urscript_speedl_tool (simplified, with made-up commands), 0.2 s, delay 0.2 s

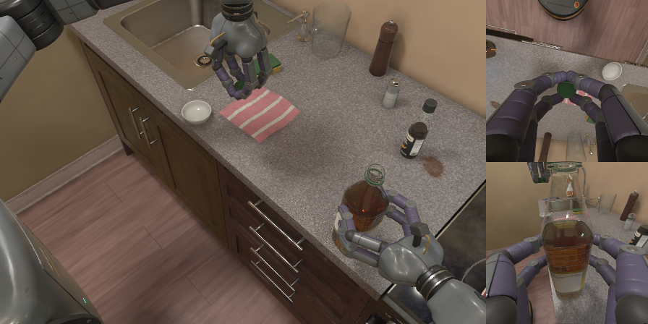R 214 709 422, -41 25 88, 91 0 42, 65, tips 22 -42 175, 22 42 175, -22 43 175, -22 -42 176. L -24 602 679, 0 100 0, -79 0 62, 0, tips 23 6 175, 22 -8 175, -22 -14 175, -22 14 175. Camera 850, -3 79 61, 100 3 0

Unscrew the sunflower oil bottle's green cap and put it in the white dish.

right: speedl(in_tool([0.000, 0.000, 0.000, 0.00, 0.00, 0.00]), a=5)
right: rq_move(170)
right: set_thumb([0.000, 0.000, 0.000])
right: set_index([0.000, 0.000, 0.000])
right: set_middle([0.000, 0.000, 0.000])
right: set_ring([0.000, 0.000, 0.000])
left: speedl(in_tool([-0.035, 0.211, 0.084, 0.00, 0.00, 0.00]), a=5)
left: rq_move(255)
left: set_thumb([0.000, 0.000, 0.000])
left: set_index([0.000, 0.000, 0.000])
left: set_middle([0.000, 0.000, 0.000])
left: set_ring([0.000, 0.000, 0.000])
